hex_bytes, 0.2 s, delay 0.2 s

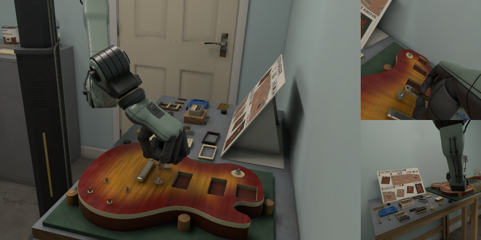R -20 402 674, 2 100 0, 93 -1 -36, 1, tips 23 41 128, 24 70 130, 8 54 76, -14 51 67. Base. Camera 498, 2 39 92, 100 -5 0

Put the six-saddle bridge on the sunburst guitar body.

800802804800800800FFF800800800800800800800800800800800800800800800
